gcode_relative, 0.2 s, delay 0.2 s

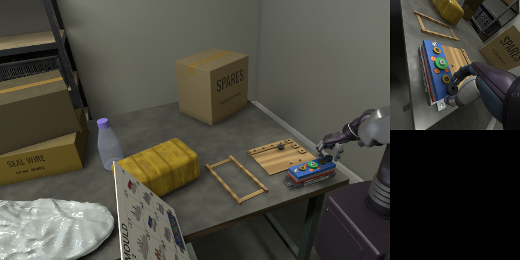R 477 -214 75, 0 0 -100, 67 75 0, 35, tips 13 16 105, 20 63 105, 5 63 105, -9 34 55, -18 33 50. Base. Camera -256 405 741, 84 -14 -52, -20 -98 -7

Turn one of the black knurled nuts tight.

G91 G1 X6.9 Y13.9 Z0.2 A0.0 B0.0 C-1.3 S34.8
